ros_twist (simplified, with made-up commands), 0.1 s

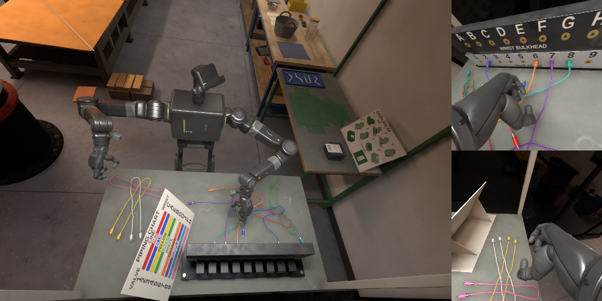R 369 -366 1169, 17 31 -94, 87 -50 -1, 25, tips 16 19 106, 16 74 108, 6 44 74, -10 40 66, -21 39 60. L 475 240 955, 6 -35 -93, -84 -52 14, 15, tips 17 -26 106, 17 -68 108, 6 -44 74, -10 -41 66, -21 -39 59. Base. Camera 821 5 2057, -56 14 -81, 3 99 15

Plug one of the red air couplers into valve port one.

right_twist: {linear: {x: 0.000, y: 0.000, z: 0.000}, angular: {x: 0.00, y: 0.00, z: 0.00}}
right_gripper: {position: 0.025}
right_thumb: {thumb_x: 0.000, thumb_y: 0.000, thumb_z: 0.000}
right_index: {index_x: 0.000, index_y: 0.000, index_z: 0.000}
right_middle: {middle_x: 0.000, middle_y: 0.000, middle_z: 0.000}
right_ring: {ring_x: 0.000, ring_y: 0.000, ring_z: 0.000}
right_little: {little_x: 0.000, little_y: 0.000, little_z: 0.000}
left_twist: {linear: {x: -0.049, y: 0.045, z: -0.011}, angular: {x: -0.01, y: -0.10, z: -0.69}}
left_gripper: {position: 0.015}
left_thumb: {thumb_x: 0.000, thumb_y: 0.000, thumb_z: 0.000}
left_index: {index_x: 0.000, index_y: 0.000, index_z: 0.000}
left_middle: {middle_x: 0.000, middle_y: 0.000, middle_z: 0.000}
left_ring: {ring_x: 0.000, ring_y: 0.000, ring_z: 0.000}
left_little: {little_x: 0.000, little_y: 0.000, little_z: 0.000}
cmd_vel: {linear: {x: 0.000, y: 0.000}, angular: {z: 0.00}}
